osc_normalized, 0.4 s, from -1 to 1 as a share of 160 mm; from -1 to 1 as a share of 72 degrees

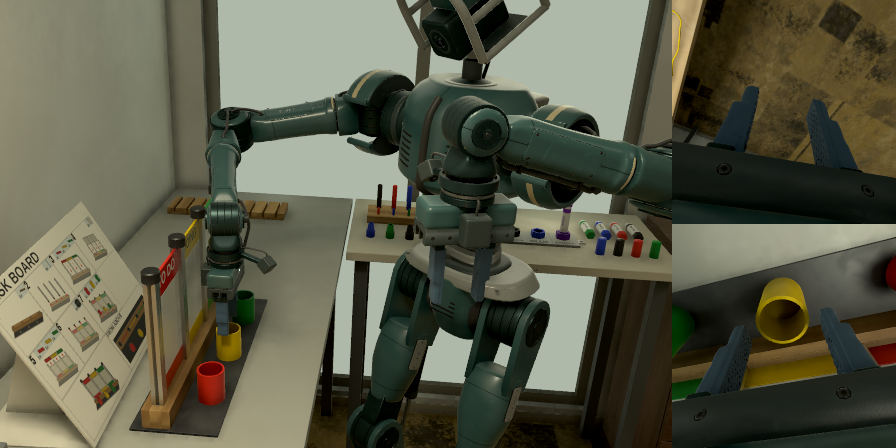R 472 -192 86, 0 0 -100, 74 67 0, 62. L 493 344 368, 0 0 -100, -84 54 0, 44. Base. Camera 1142 797 763, -64 -67 -37, -73 68 3

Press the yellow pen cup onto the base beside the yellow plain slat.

[-0.237, 0.230, 0.505, 0.000, 0.000, 0.000, -0.12, 0.000, 0.000, 0.000, 0.000, 0.000, 0.000, 0.20, 0.000, 0.000, 0.000]
